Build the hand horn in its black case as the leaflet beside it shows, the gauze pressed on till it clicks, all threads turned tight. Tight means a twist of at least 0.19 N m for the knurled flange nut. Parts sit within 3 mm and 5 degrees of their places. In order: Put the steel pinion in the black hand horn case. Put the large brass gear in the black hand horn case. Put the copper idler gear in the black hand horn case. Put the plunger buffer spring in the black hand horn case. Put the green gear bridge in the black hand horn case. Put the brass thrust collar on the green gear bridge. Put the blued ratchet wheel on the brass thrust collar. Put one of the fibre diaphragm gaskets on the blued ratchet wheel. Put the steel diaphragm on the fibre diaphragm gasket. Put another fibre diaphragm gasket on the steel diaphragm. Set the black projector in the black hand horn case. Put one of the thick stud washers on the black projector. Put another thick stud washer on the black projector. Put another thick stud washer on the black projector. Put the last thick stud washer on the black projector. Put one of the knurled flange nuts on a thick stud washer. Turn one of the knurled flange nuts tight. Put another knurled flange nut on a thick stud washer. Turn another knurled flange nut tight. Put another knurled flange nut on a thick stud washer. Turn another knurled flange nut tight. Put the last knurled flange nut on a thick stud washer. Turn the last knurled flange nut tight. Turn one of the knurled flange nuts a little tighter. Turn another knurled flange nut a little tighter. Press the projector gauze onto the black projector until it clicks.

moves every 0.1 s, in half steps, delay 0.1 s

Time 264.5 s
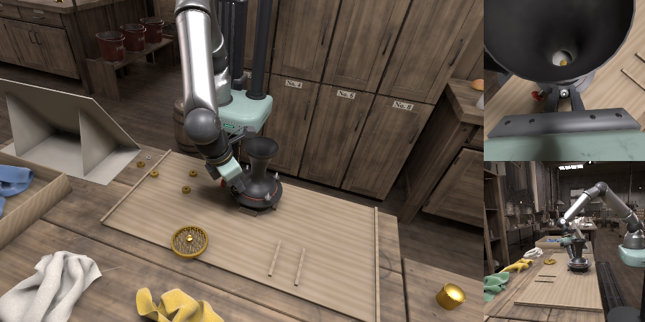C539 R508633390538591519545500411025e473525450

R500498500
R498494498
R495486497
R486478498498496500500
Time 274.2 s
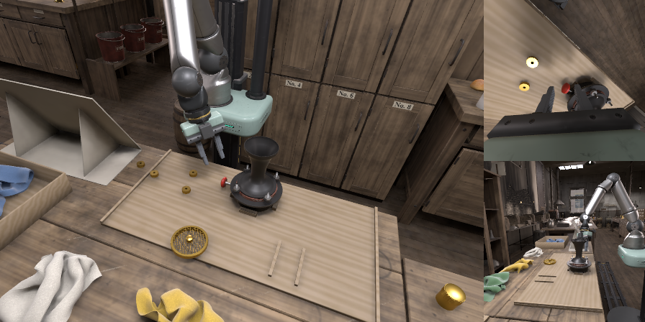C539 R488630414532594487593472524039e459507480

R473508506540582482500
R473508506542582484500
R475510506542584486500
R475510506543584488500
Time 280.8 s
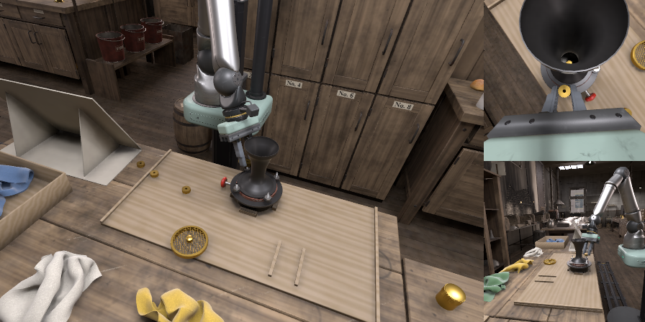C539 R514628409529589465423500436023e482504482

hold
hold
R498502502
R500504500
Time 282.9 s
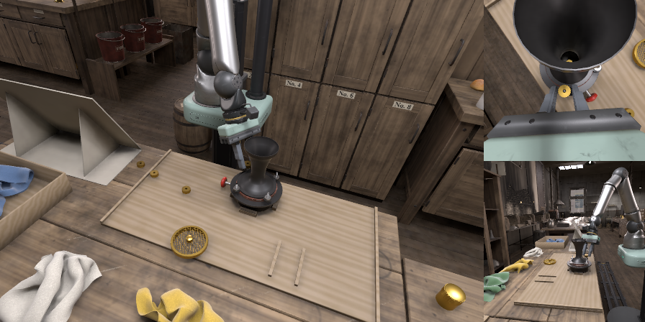C539 R514630409529589465422500437029e481504480

R492506511500524500500
R490506514500530500500
R487504510500530500500
R500502486500522500500
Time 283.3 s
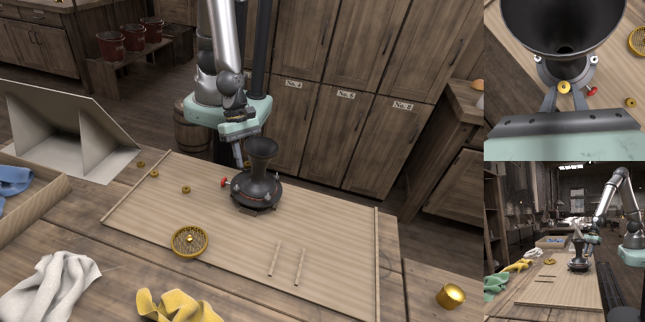C539 R512631412522589460413500451029e482503482

R518502457
R524502456
R520500483
R507498517
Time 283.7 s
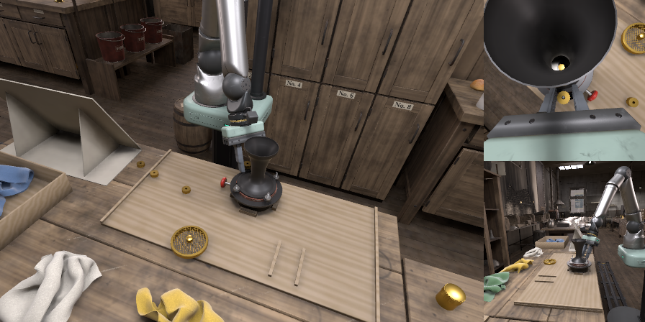C539 R515632405520589459410501457029e490505480

R486500545
R477500548
R477498522
R492500487
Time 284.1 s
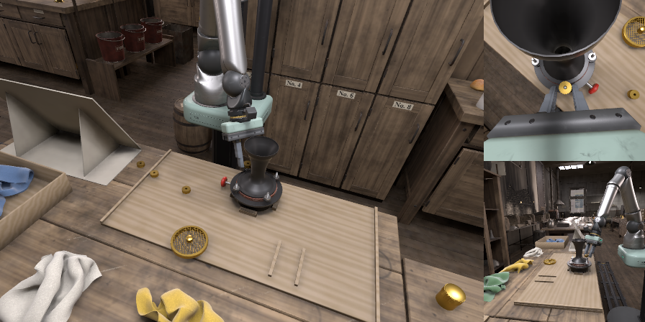C539 R513631412519589459409500457029e484503483

R514502457e531510479
R523502448e543514475
R520502471e532508487
R509498507e507498505
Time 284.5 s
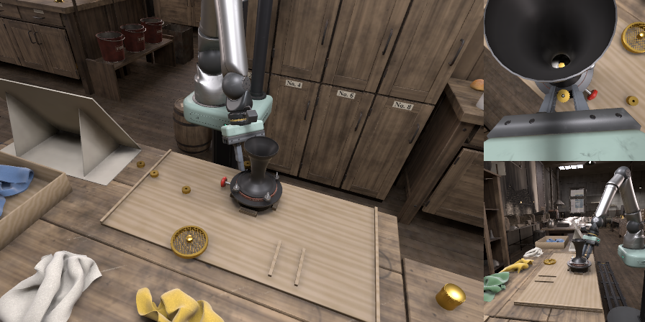C539 R515631406520589459410501457030e488505480

R490498542e470488519
R475500550
R476500528
R491500491
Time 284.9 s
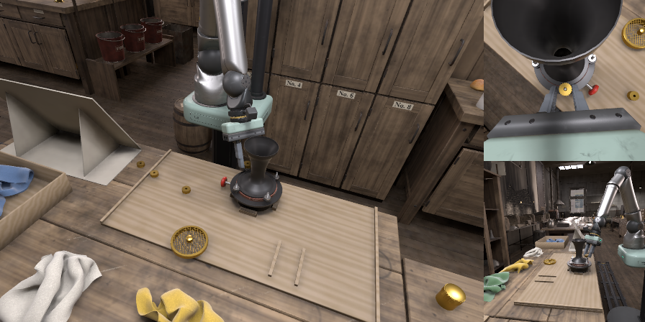C539 R513631413519589459409500458029e482503483

R512502458
R523502448e545514477
R522500470e530508487
R511498506e507498505
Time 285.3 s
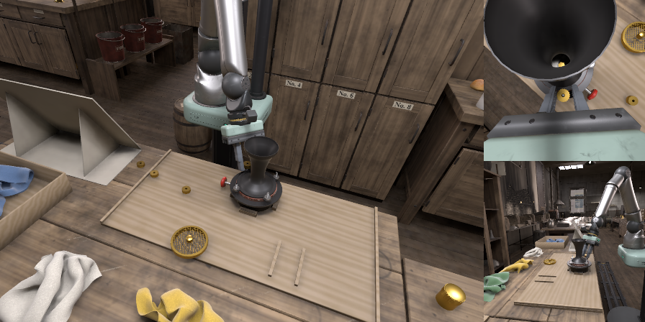C539 R515632405520589459410500457029e489505479

R490500542e472490518
R475500550e455488523
R476498528e466492513
R491500491e493502495
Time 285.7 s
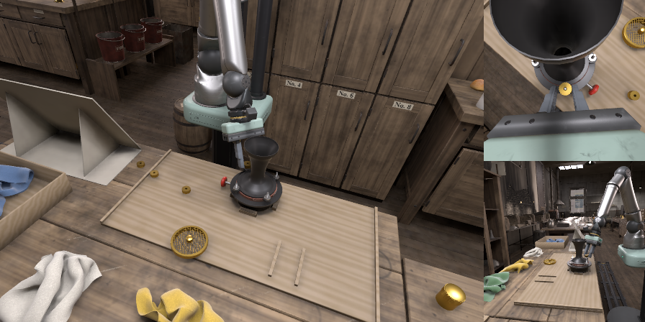C539 R514631412519589459410500457029e484503483

R512502458e531510479
R523502448e547514477
R524502470e534510487
R511500506e507498505
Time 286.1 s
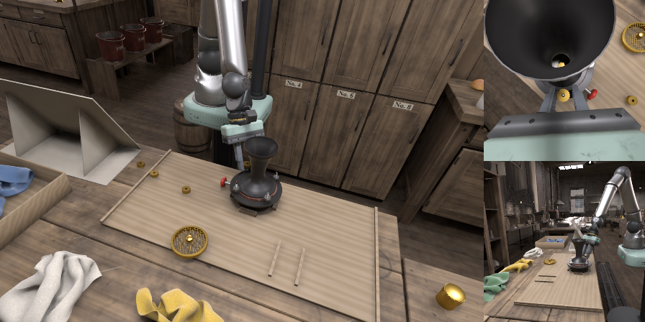C539 R515631406520589459410500457029e488505480

R488498542e472488518
R475500550
R476498528
R489500492
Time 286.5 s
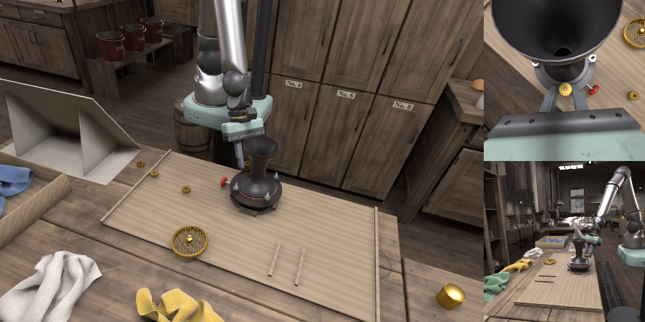C539 R513631413520589459410500457029e482503483

R512502458
R523502448
R524502470
R511500508
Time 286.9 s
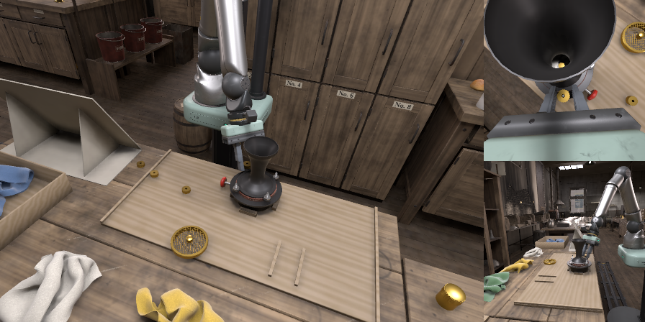C539 R516632405520589459410500457029e490505479

R490498542
R475500550
R476498530
R489500492
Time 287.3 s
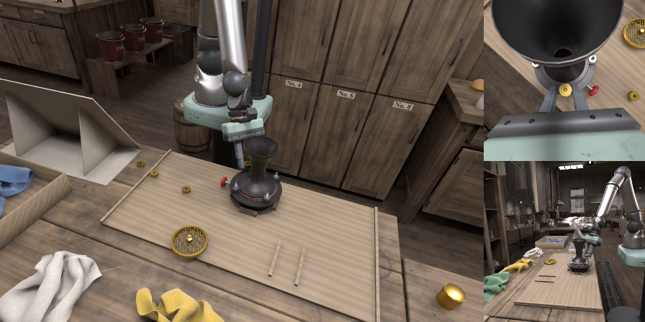C539 R514631412519589459410500457029e484503482

R512502458
R523502448
R522502470
R509500509
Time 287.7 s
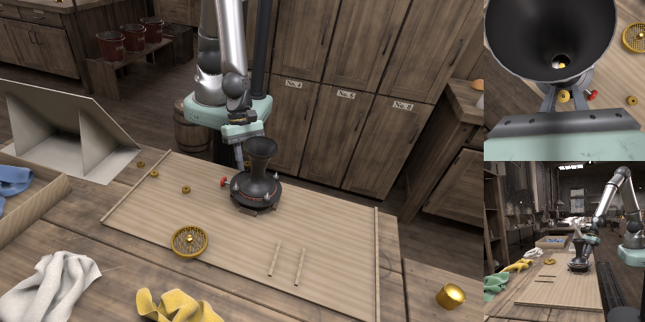C539 R516631405520589459410500457029e490505479

R490498542
R477498548
R476498528
R484500502
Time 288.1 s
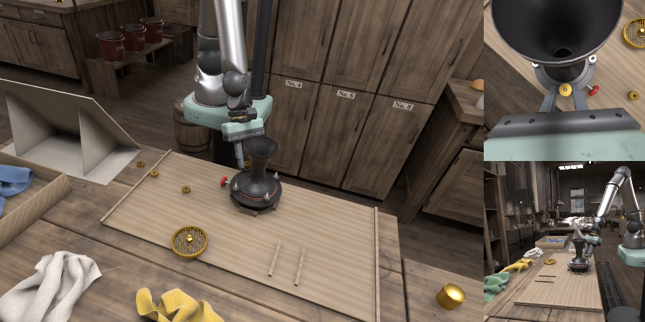C539 R513631413520589459410500457029e482503483

R493502497
hold
hold
R511502468
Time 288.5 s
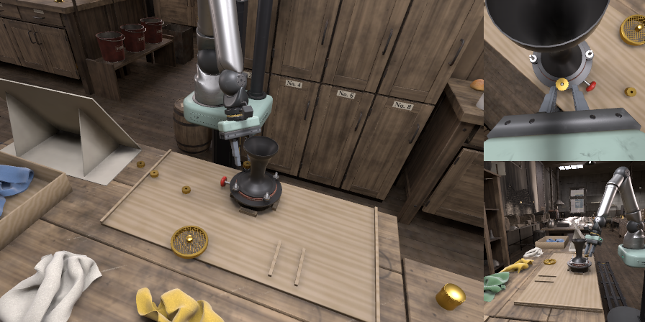C539 R512631412520589459410500457030e482503483

R524502444e549514474
R526500460e538510484
R516500498e516502500
R497498533e484492515
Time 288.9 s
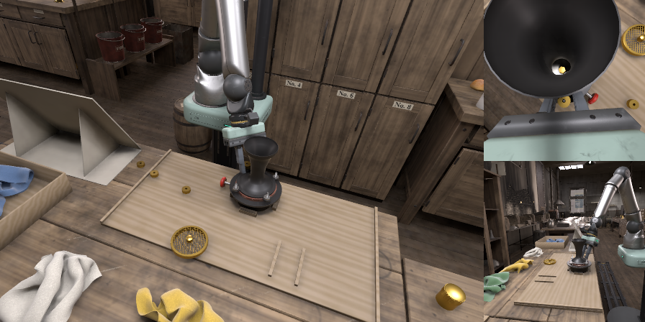C539 R516632405520589459410500457029e489505479

R477500552
R474500540
R482500505
R505502465
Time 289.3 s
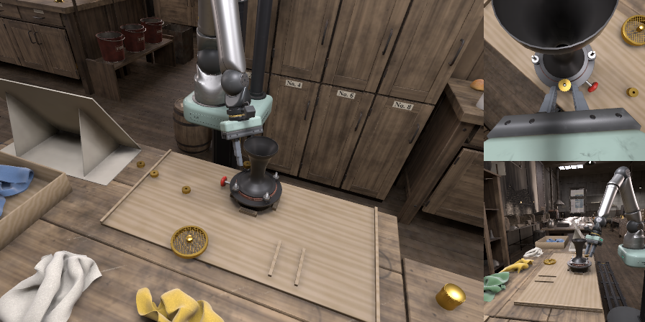C539 R513631413520589459409500457029e482503483

R522500446
R522500460
R516500496
R497500533
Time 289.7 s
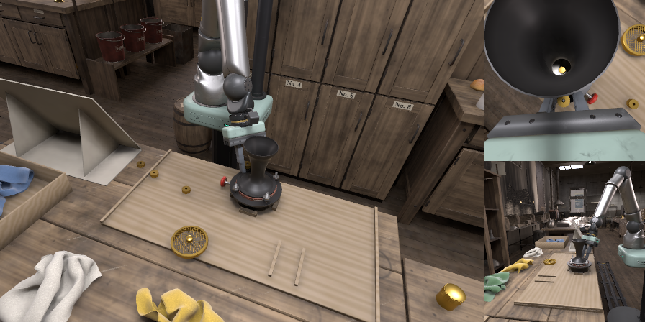C539 R516631405520589459410500457029e489505480

R477500552
R473498536
R484500502
R507502467
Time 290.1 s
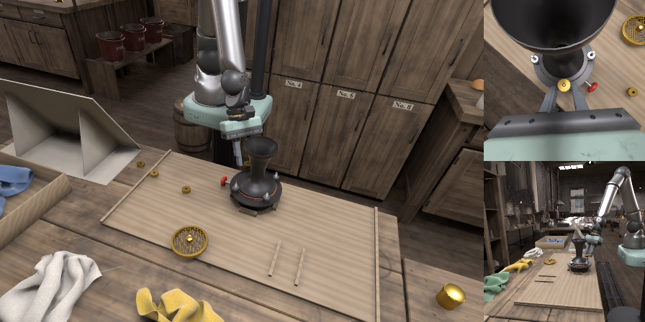C539 R512631413520589459409500458029e482503483

R520502446
R522500460
R513500494
R495500533
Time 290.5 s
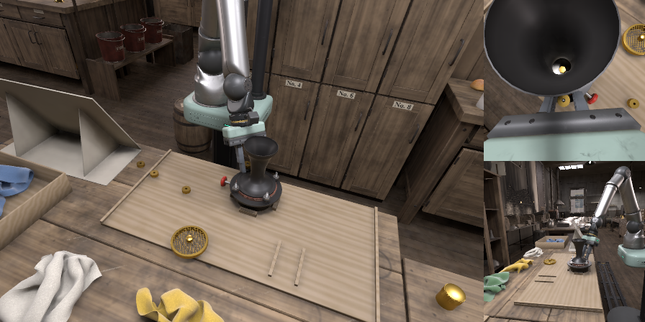C539 R516631405520589459410501457029e489505479

R479500552
R475498536
R484500502
R505502465
